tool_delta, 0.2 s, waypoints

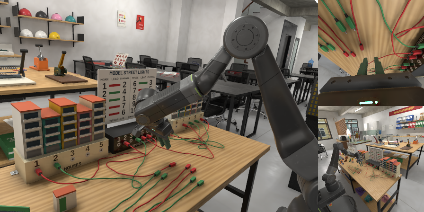R 56 379 815, 37 86 34, -69 0 73, 20. Base. Camera 466, 2 26 97, 100 -8 0

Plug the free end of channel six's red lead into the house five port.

R514480500512500520500 B500500500
